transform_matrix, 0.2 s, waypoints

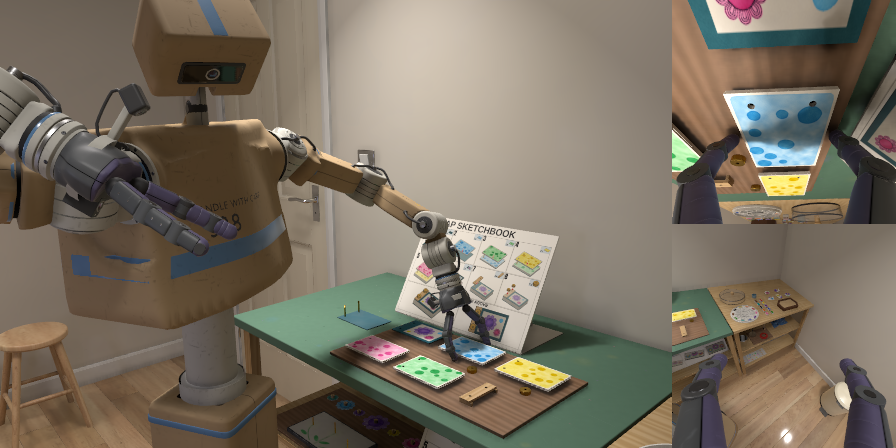R 319 -412 481, 80 28 -53, 40 -91 13, 126, tips 0 -74 146, 0 74 147. L 413 450 24, 37 -20 -91, 47 88 0, 104, tips 0 60 146, 0 -60 147. Base. Camera 638 -857 597, -39 90 -20, 92 39 -3
right matrix: 0.443 0.402 0.802 0.319 0.321 -0.906 0.277 -0.412 0.838 0.134 -0.530 0.481; gripper: 0.126; thumb: 0.000 -0.074 0.146; index: 0.000 0.074 0.147
left matrix: -0.801 0.470 0.371 0.413 0.426 0.883 -0.200 0.450 -0.421 -0.002 -0.907 0.024; gripper: 0.104; thumb: 0.000 0.060 0.146; index: 0.000 -0.060 0.147
base: 0.000 0.000 0.000

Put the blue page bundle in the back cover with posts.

right matrix: 0.442 0.402 0.802 0.319 0.321 -0.906 0.277 -0.412 0.838 0.135 -0.529 0.481
left matrix: -0.801 0.470 0.371 0.413 0.425 0.883 -0.200 0.450 -0.422 -0.002 -0.907 0.024; gripper: 0.080; thumb: 0.000 0.048 0.146; index: 0.000 -0.048 0.147
